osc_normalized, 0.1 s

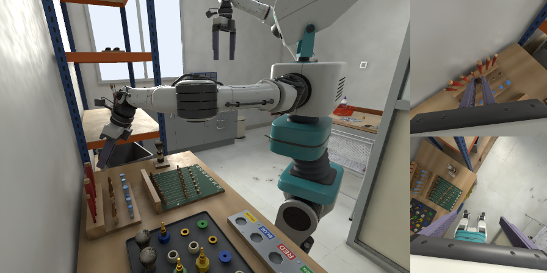R 440 -27 1338, 0 0 -100, 0 -100 0, 128. L 536 593 993, 38 32 -87, 64 -77 0, 16. Base. Camera -148 869 1316, 59 -73 -34, -78 -62 -2

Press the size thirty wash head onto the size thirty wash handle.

[0.000, 0.000, 0.000, 0.000, 0.000, 0.000, -1.00, 0.073, 0.025, 0.084, -0.002, 0.001, -0.015, 0.99, 0.000, 0.000, 0.000]
